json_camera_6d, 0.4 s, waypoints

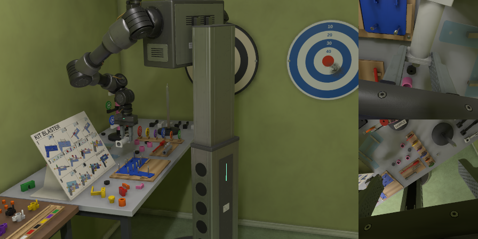R -237 -522 2322, 3 97 25, 66 -21 72, 110. L -260 93 2053, 2 97 26, -91 -9 40, 33. Base. Camera 716, -3 -97 -25
{"right": {"position": [-0.237, -0.522, 2.322], "rotation": [-0.753, -0.145, 0.641, 0.657, -0.207, 0.725], "gripper": 0.110}, "left": {"position": [-0.260, 0.093, 2.053], "rotation": [-0.407, 0.241, -0.881, -0.913, -0.090, 0.398], "gripper": 0.033}, "base": [0.000, 0.000, 0.000]}

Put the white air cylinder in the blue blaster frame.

{"right": {"position": [-0.237, -0.522, 2.323], "rotation": [-0.753, -0.145, 0.641, 0.657, -0.206, 0.725], "gripper": 0.110}, "left": {"position": [-0.218, 0.146, 1.994], "rotation": [-0.286, 0.244, -0.927, -0.958, -0.051, 0.282], "gripper": 0.023}, "base": [0.000, 0.000, 0.000]}
